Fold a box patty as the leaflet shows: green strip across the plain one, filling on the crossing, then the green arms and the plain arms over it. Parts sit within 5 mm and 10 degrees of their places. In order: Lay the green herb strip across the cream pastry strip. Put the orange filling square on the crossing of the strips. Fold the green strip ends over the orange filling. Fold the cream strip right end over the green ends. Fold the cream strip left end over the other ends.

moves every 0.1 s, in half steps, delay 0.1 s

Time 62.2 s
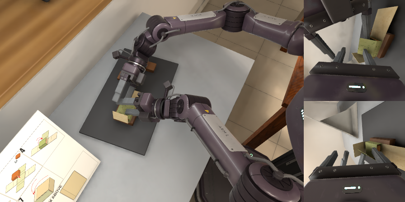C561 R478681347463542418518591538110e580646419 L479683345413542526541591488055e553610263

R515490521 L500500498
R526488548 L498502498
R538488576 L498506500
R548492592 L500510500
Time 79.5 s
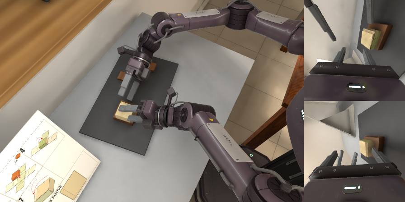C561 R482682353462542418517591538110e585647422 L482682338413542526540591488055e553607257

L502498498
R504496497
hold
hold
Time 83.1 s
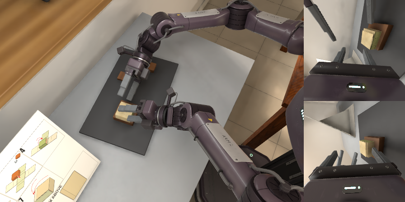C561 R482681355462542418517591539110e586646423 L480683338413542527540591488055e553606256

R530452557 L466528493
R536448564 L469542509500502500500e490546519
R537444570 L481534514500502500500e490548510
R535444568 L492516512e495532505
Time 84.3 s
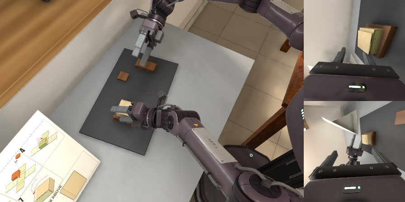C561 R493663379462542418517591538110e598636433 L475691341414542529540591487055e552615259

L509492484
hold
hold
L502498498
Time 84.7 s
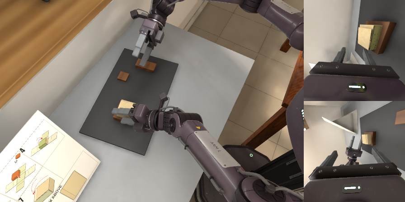C561 R494663379462542418517591539110e598636433 L475690340414542529540591487055e552614257

hold
hold
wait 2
L517484492
L534470487
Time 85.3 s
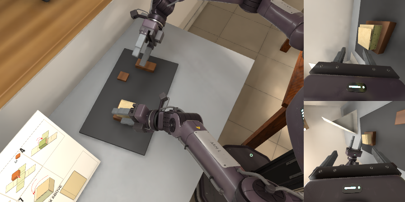C561 R494663379462542418517591538110e598636433 L476690339414542529540591487055e552613256

L551452481
L563442477500500500540
L568434475500500500540
L568432475500500500540
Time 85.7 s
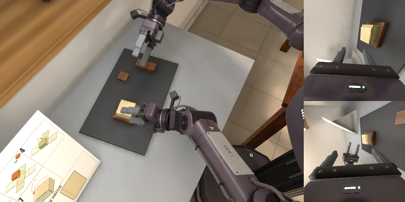C561 R494663379462542418517591538110e598636433 L487679335414542529540591487055e554605247

L567434478500500500540
L563438479500498500538
L551450481
L536464486
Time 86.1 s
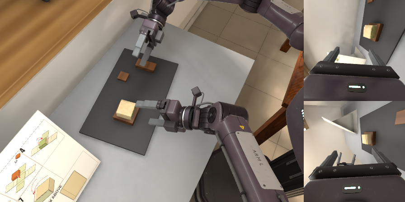C561 R494663379462542418517591539110e598636433 L501665331414542529540591487095e557600241

L519482492
hold
hold
hold
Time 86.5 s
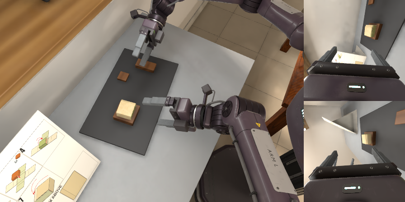C561 R494663379462542418517591538110e598636433 L504662330414542529540591487110e557600240

hold
hold
hold
hold
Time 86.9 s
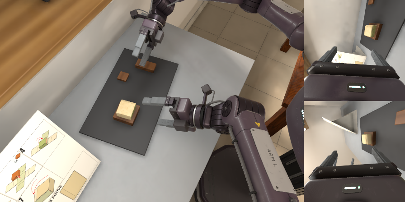C561 R494663379462542418517591538110e598636433 L504662330414542529540591487110e557600240

hold
hold
hold
hold
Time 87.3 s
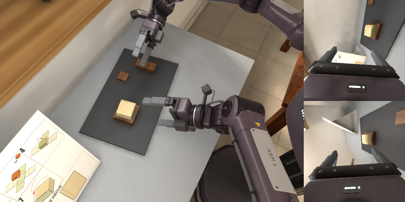C561 R494663379462542418517591539110e598636433 L504662330414542529540591487110e557600240

done
